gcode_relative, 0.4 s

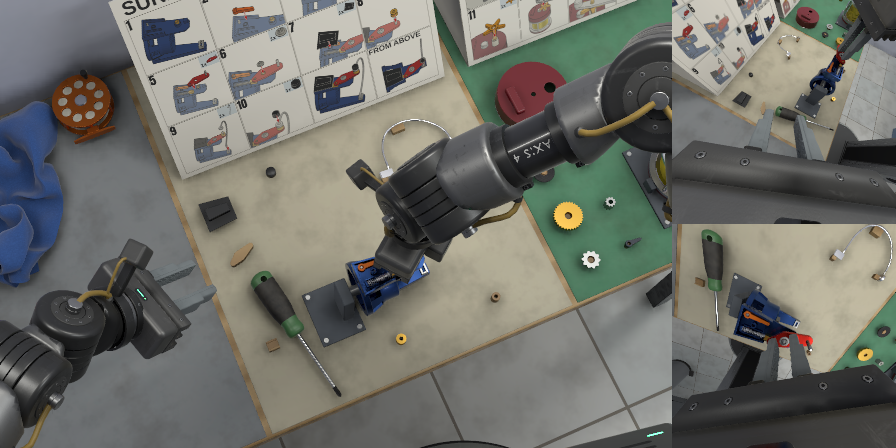R 459 -13 157, 1 0 -100, 64 -77 0, 16. L 504 248 213, 24 -66 -71, -94 -34 0, 30. Base. Camera 152 192 1372, 29 -10 -95, -36 -93 -1

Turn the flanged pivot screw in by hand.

T1 G91 G1 X0.5 Y-0.2 Z0.2 A-0.3 B-0.1 C50.5 S16.3
